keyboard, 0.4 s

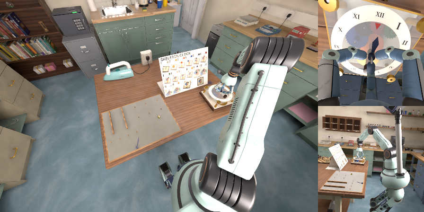R 465 585 546, 1 100 0, 100 -1 1, 20, tips 0 -18 132, 16 9 132, -16 9 133. Base. Head -24 55. Camera 679, 0 82 57, 100 0 0

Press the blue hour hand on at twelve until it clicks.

> r4 thumb 0 -1 1
